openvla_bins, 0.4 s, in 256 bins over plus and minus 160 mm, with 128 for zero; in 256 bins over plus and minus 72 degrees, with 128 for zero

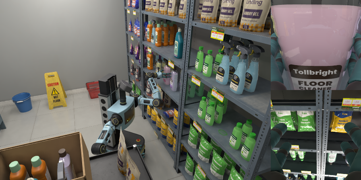R 62 580 1784, 97 -14 18, -22 -45 87, 89, tips 18 -53 131, 19 52 131, -19 53 131, -19 -53 131. L 353 -185 2068, 95 -18 27, 32 43 -85, 104, tips 19 61 132, 19 -60 132, -19 -61 132, -19 63 132. Camera 1772, -4 -89 -46

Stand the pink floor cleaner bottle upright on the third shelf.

128 128 128 128 128 128 203 128 128 128 128 128 128 128 128 128 128 128 128 109 130 122 128 128 128 250 128 128 128 128 128 128 128 128 128 128 127 128
